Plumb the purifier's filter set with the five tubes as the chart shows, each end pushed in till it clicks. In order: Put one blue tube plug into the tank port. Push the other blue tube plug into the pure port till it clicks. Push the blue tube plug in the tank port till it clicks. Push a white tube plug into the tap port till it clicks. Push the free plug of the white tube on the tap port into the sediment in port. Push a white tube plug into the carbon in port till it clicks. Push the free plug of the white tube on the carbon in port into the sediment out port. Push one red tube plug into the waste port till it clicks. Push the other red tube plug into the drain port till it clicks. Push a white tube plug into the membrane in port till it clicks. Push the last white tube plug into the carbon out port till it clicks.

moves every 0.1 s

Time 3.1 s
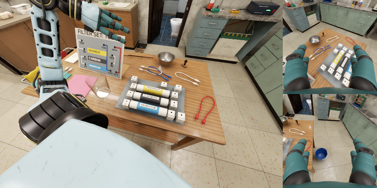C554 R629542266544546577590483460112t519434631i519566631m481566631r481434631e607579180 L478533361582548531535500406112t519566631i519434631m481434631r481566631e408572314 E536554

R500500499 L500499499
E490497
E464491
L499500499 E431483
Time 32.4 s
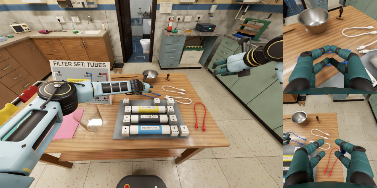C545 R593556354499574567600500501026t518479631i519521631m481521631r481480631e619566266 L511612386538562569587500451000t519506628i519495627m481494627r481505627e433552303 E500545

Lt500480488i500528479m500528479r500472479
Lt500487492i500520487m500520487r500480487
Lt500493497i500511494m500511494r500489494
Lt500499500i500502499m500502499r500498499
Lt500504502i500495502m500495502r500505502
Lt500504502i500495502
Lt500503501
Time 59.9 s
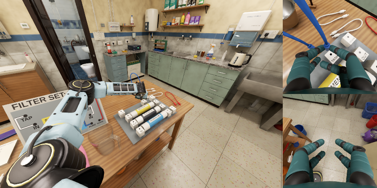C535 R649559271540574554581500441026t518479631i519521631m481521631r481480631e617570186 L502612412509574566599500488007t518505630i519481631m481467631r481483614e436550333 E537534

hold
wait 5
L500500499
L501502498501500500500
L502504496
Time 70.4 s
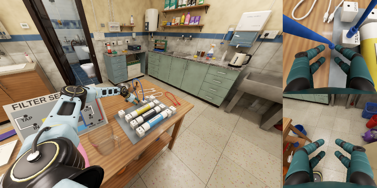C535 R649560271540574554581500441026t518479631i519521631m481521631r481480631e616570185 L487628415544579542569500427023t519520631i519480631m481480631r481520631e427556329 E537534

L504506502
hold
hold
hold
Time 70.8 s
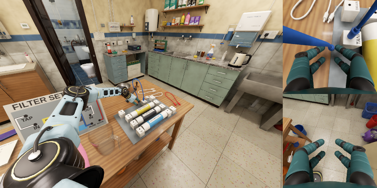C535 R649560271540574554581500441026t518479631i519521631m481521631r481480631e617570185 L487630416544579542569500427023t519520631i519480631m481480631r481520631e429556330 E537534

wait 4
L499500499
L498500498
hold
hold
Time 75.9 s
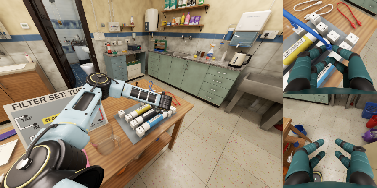C535 R649560271540574554581500441026t518479631i519521631m481521631r481480631e616570186 L536610376511575565599500483008t519511629i519487630m481497630r481506630e454544335 E537534

L549507516501494499500
L539506515501496499500
L524503511
hold
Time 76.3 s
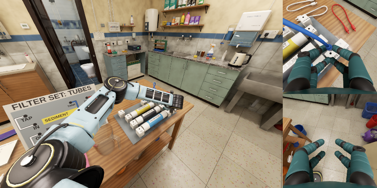C535 R649560271540574554581500441026t518479631i519521631m481521631r481480631e616570185 L548613381508575566599500488008t519511629i519487630m481497630r481506630e471548334 E537534

hold
hold
hold
L499500500500500500500
hold
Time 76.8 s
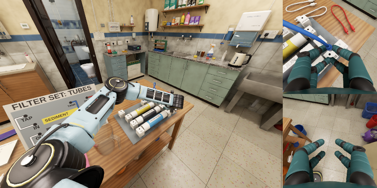C535 R649560271540574554581500441026t518479631i519521631m481521631r481480631e616570185 L549613382508574566599500488008t519511629i519487630m481497630r481506630e472548334 E537534

hold
hold
Lt499478489i500537474m500527480r500474483
Lm500508495r500508500
Lm500514492r500509501
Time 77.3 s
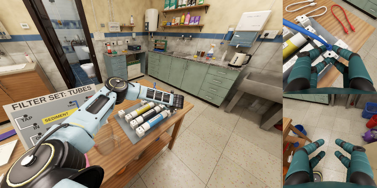C535 R649560271540574554581500441026t518479631i519521631m481521631r481480631e616570185 L549613382508574566599500488008t518511630i519487630m481497630r481508630e472548334 E537534

Lm500514492r500510501
Lm500513492r500511501
Lm500509493r500510500
Lm500506494r500510500
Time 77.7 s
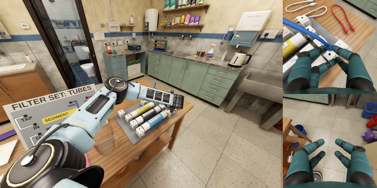C535 R649560271540574554581500441026t518479631i519521631m481521631r481480631e616570185 L549613382508574566599500488008t518511630i519487630m481511621r481523632e472548334 E537534

Lm500504495r500511500
Lm500503495r500511500
hold
hold
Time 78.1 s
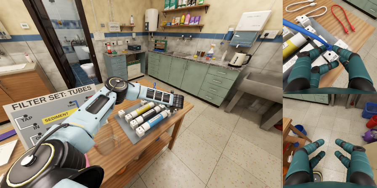C535 R649560271540574554581500441026t518479631i519521631m481521631r481480631e616570185 L549613382508574566599500488008t518511630i519487630m481515615r481535632e472548334 E537534

hold
hold
hold
L499499499495500503500
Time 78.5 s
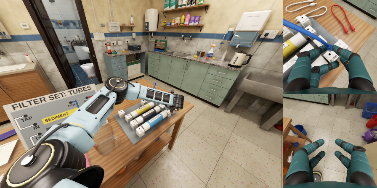C535 R649560271540574554581500441026t518479631i519521631m481521631r481480631e616570185 L549613382508574566599500488008t518511630i519487630m481516615r481536632e472548334 E537534

L498498500490500506500
L498497500485500508500
L498497500482500509500
L499497499483500509500
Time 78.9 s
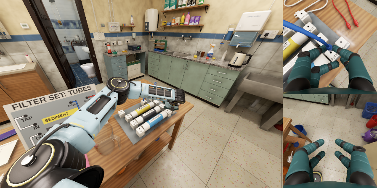C535 R649560271540574554581500441026t518479631i519521631m481521631r481480631e616570185 L548612382502584555599505488008t518511630i519487630m481516615r481537632e475548333 E537534

L499497499485500507500
hold
L499499499495500502500
hold
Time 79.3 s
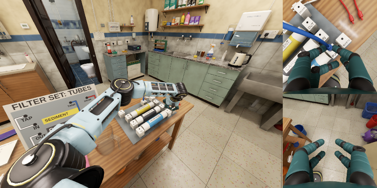C535 R649560271540574554581500441026t518479631i519521631m481521631r481480631e616570185 L548612381497590543599510487008t518511630i519487630m481516615r481537632e478548332 E537534

hold
hold
hold
hold
hold
L498499500
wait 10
L499502499501500501500
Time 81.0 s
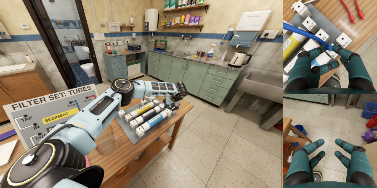C535 R649560271540574554581500441026t518479631i519521631m481521631r481480631e616570185 L548612381497590543599510487008t518511630i519487630m481516615r481537632e479549332 E537534

L499504498502500501500
L499506497503500501500
L499506496503500500500
L499506496503500500500
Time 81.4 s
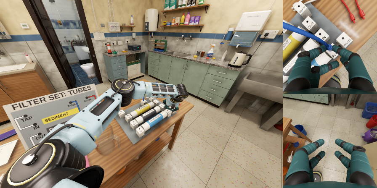C535 R649560271540574554581500441026t518479631i519521631m481521631r481480631e616570185 L548613381496589545599511487008t518511630i519487630m481516615r481537632e479549332 E537534

L499506496503501501500
L500507497503501501500
L500507496503500501500
L500507497503500501500
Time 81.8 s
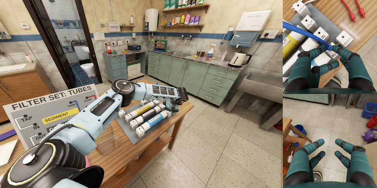C535 R649560271540574554581500441026t518479631i519521631m481521631r481480631e616570185 L548616380495588548598512487008t518511630i519487630m481516615r481537632e479550332 E537534

L499507498
L499507499
L498507499
L498507500
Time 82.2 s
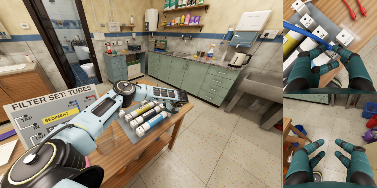C535 R649560271540574554581500441026t518479631i519521631m481521631r481480631e616570185 L548618379495587549598513487008t518511630i519487630m481516615r481537632e480551331 E537534

L498507500
L499507500
L499507499
L499509500
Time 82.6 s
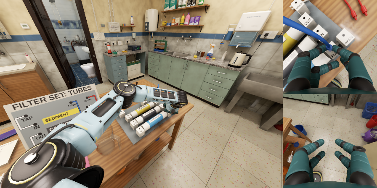C535 R649560271540574554581500441026t518479631i519521631m481521631r481480631e616570186 L549620380495586550598513488008t518511630i519487630m481516615r481537632e480552332 E537534

L499511500
L498513500
L498514500
L499501501499500500500
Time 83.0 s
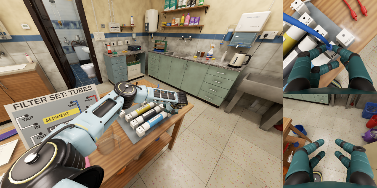C534 R649560272540574554581500441026t518479631i519521631m481521631r481480631e617570187 L549620381495586551598513488008t519511629i519487630m481516615r481537632e481552332 E537534

L499500500
hold
hold
L498501499
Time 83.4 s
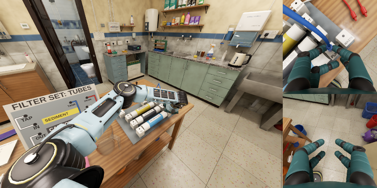C535 R649560271540574554581500441026t518479631i519521631m481521631r481480631e616570186 L549620380495586551598513488008t518511630i519487630m481516615r481537632e480552331 E537534

hold
hold
hold
L498493500498500501500
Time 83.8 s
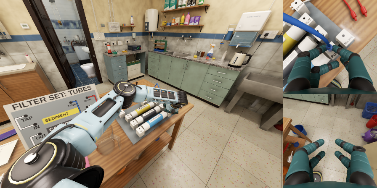C535 R649560271540574554581500441026t518479631i519521631m481521631r481480631e616570186 L549620380495586551598513488008t518511630i519487630m481516615r481537632e480552331 E537534

L497485501
L497480504498500500500
L497480505
L497486504499500500500
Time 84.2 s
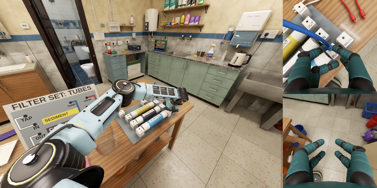C535 R649560271540574554581500441026t518479631i519521631m481521631r481480631e616570185 L548615381495587549598513488008t518511630i519487630m481516615r481537632e479549331 E537534

hold
L499497501
hold
hold
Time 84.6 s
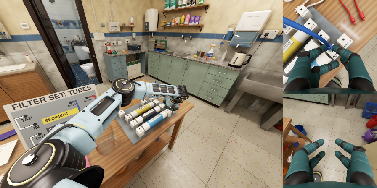C535 R649560271540574554581500441026t518479631i519521631m481521631r481480631e616570185 L548613381494587548598513488008t518511630i519487630m481516615r481537632e479549331 E537534

hold
L499501499
L499503498502500498500
L499505497503500497500
L499506497503501497500
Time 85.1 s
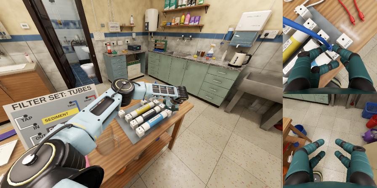C535 R649560271540574554581500441026t518479631i519521631m481521631r481480631e616570185 L548614381496587550599512488008t518511630i519487630m481516615r481537632e479549332 E537534

L499506496503500497500
L499506497503500497500
L499506496503500497500
L499507496503500497500
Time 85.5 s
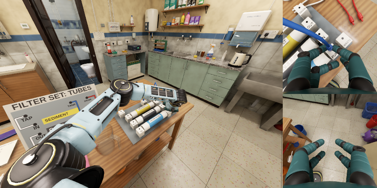C535 R649560271540574554581500441026t518479631i519521631m481521631r481480631e616570185 L548616380499585553599509488008t518511630i519487630m481516615r481537632e477550332 E537534

L499507497
L499507498
L499507499
L499507499
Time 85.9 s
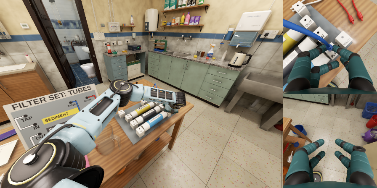C535 R649560271540574554581500441026t518479631i519521631m481521631r481480631e616570185 L548618379500584554599507488008t518511630i519487630m481516615r481537632e476551333 E537534

L499507500
L499507500
L499507500
L498507499
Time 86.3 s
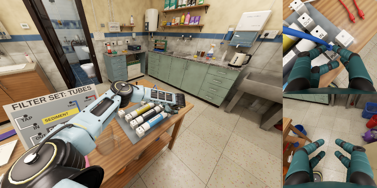C535 R649560271540574554581500441026t518479631i519521631m481521631r481480631e616570185 L549621380500584554599507488008t518511630i519487630m481516615r481537632e477552332 E537534

L498507499
L498508499
L498508500500500500500
L498509499
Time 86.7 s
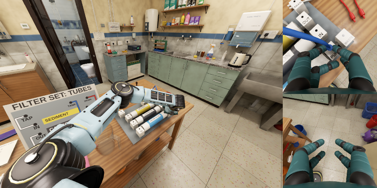C535 R649560271540574554581500441026t518479631i519521631m481521631r481480631e616570186 L549622380500584555599507488008t519511630i519487630m481516615r481537632e477553333 E537534

L498510499
L498511500
L498512500
L498513500
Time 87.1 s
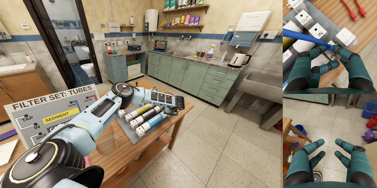C535 R649560271540574554581500441026t518479631i519521631m481521631r481480631e616570186 L549623380501583555599507488008t519511630i519487630m481516615r481537632e478553333 E537534

L498512499
L498513499
L499500500499500500500
hold
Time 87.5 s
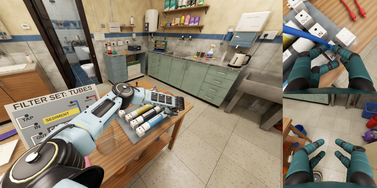C534 R649560272540574554581500441026t518479631i519521631m481521631r481480631e617570187 L549624380501583556599507489008t519511630i519487630m481516615r481537632e478554333 E537534

hold
hold
hold
hold
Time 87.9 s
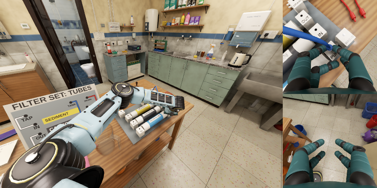C535 R649560271540574554581500441026t518479631i519521631m481521631r481480631e616570186 L549623380501583555599507489008t519511630i519487630m481516615r481537632e477553333 E537534

hold
L498504499499501501500
L498506499
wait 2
L498501499
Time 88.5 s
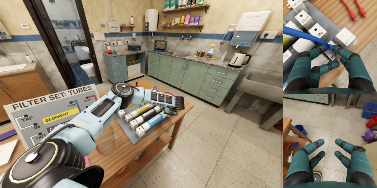C535 R649560271540574554581500441026t518479631i519521631m481521631r481480631e616570186 L549623380501583555599507488008t519511630i519487630m481516615r481537632e477553333 E537534

L498497499
hold
L498497499
hold
hold
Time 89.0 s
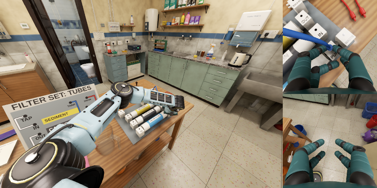C535 R649560271540574554581500441026t518479631i519521631m481521631r481480631e616570185 L548623379501584554599507488008t518511630i519487630m481516615r481537632e476553332 E537534

Lt500493496i500520489m500503495r500501499
Lt500515499i500493498
L499498499t500513498i500494498m500502494
Lt500514498m500502495
Lt500505501i500490501m500502495
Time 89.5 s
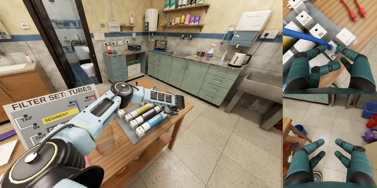C535 R649560271540574554581500441026t518479631i519521631m481521631r481480631e616570185 L548622379501584555599507488026t519525628i519483628m481519608r481537631e477553333 E537534

Lt500500502i500492502m500502494
Lt500497503i500495503m500501495
Lm500501494
Lm500501495
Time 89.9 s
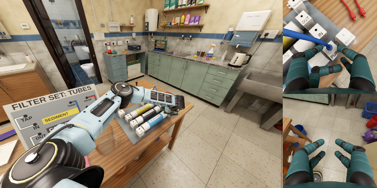C535 R649560271540574554581500441026t518479631i519521631m481521631r481480631e616570185 L548623379500584555599507488033t519525631i519475630m481521602r481537631e477553332 E537534

Lm500501494
Lm500501494
Lm500500494
Lm500500494
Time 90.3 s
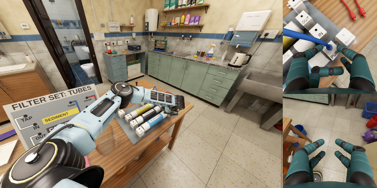C535 R649560271540574554581500441026t518479631i519521631m481521631r481480631e616570185 L548623379500584555599507488033t519524631i519475631m481522595r481537631e477553332 E537534

Lm500500494
L498494493t500496500i500505500m500465536r500488500
L498485483m500458540
L489477480500503499500r500488500
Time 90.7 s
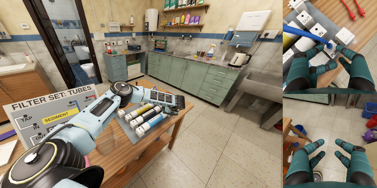C535 R649560271540574554581500441026t518479631i519521631m481521631r481480631e616570185 L548621377501584555599507488027t519521631i519479631m481502620r481530631e476552333 E537534

L472474486500509499500i500501500m500479511r500499500
L455475498501515498500t500495498i500506498m500498501r500496499
L443479509501519497500t500499500i500500501m500497501r500494500
L438482516501521497500t500501500i500499500
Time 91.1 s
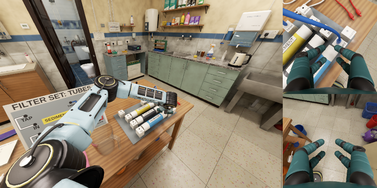C535 R649560271540574554581500441026t518479631i519521631m481521631r481480631e616570186 L537613375510583555596505474019t519518630i519482630m481484630r481524631e458546336 E537534

L437484520501522497500i500498501
L439487525501523497500
L442491531501523497500
L446496538501523497500m500499500
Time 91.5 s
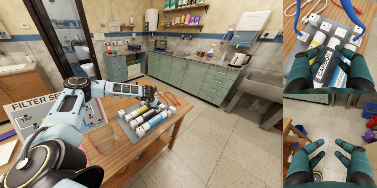C535 R649560271540574554581500441026t518479631i519521631m481521631r481480631e617570186 L518609383527582551587503450024t519520631i519480631m481481631r481520631e432547331 E537534

L450501544501523496500
L453503548502523496500e474506487
L455504549502522496500
L460503545503520497500
